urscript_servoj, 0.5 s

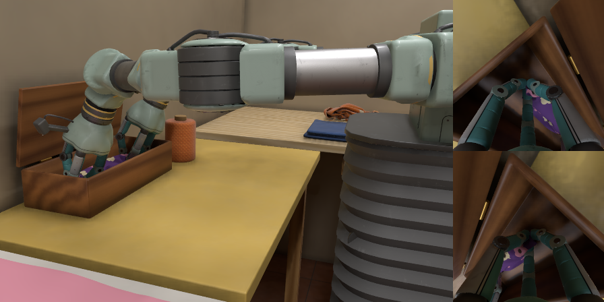R joints 87 1 -94 44 -120 71 19, 732 18 39, 42 17 -89, -89 -10 -44, 1, tips 0 -5 148, 7 6 148, -9 7 148. L joints 87 25 -92 60 -127 77 10, 734 213 38, 42 -1 -91, 90 -12 42, 1, tips 0 5 149, 7 -7 149, -8 -7 149. Torso joints 270. Base. Camera 193 874 316, 31 -92 -25, -95 -32 3
servoj([1.5257, 0.0109, -1.6403, 0.7682, -2.0916, 1.2397, 0.3398]) # right
rq_move(253) # right
set_thumb([0.000, -0.005, 0.148]) # right
set_index([0.007, 0.006, 0.148]) # right
set_middle([-0.009, 0.007, 0.148]) # right
servoj([1.5230, 0.4396, -1.6081, 1.0389, -2.2209, 1.3440, 0.1685]) # left
rq_move(253) # left
set_thumb([0.000, 0.005, 0.149]) # left
set_index([0.007, -0.007, 0.149]) # left
set_middle([-0.008, -0.007, 0.149]) # left
set_torso([0.270])
set_base([0.000, 0.000, 0.0000])

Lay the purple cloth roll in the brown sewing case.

servoj([1.5215, 0.0208, -1.6432, 0.7888, -2.0984, 1.2348, 0.3559]) # right
rq_move(230) # right
set_thumb([0.000, 0.014, 0.136]) # right
set_index([-0.014, -0.008, 0.132]) # right
set_middle([0.014, -0.008, 0.132]) # right
servoj([1.5179, 0.4440, -1.6090, 1.0508, -2.2259, 1.3404, 0.1791]) # left
rq_move(224) # left
set_thumb([0.000, -0.016, 0.136]) # left
set_index([-0.016, 0.009, 0.132]) # left
set_middle([0.014, 0.008, 0.132]) # left
set_base([0.000, 0.000, 0.0001])
